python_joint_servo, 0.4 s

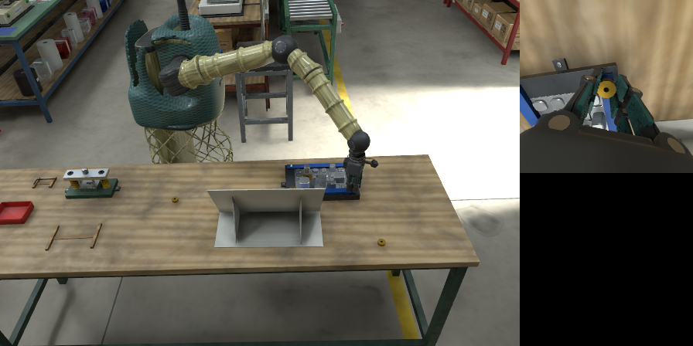R joints 111 -5 -36 69 45 -56 152, 906 -427 62, 0 1 -100, -19 -98 -1, 25. Torso joints 698. Base. Camera 925 -1811 1276, -23 73 -64, 97 25 -5
arm.servo_j([1.934, -0.095, -0.629, 1.207, 0.783, -0.979, 2.660])
arm.gripper.move(0.025)
torso.move(0.698)
base.move(0.000, 0.000, 0.000)

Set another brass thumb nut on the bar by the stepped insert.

arm.servo_j([1.936, -0.088, -0.616, 1.204, 0.759, -0.971, 2.609])
arm.gripper.move(0.040)
